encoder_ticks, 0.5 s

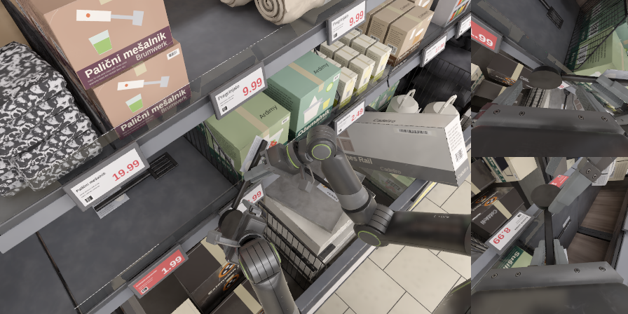R joints 46 -6 99 29 -96 57, 636 11 1273, 49 63 -61, 21 59 78, 17. L joints 32 -6 123 6 -107 -139, 574 118 1232, 68 -26 -69, 25 -80 54, 110. Torso joints 915. Camera 271 322 2039, 47 -34 -81, -65 -76 -6
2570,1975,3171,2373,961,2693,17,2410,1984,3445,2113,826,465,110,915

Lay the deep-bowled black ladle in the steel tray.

2420,1990,3208,2387,997,2806,0,2375,2167,3556,2267,807,616,110,915
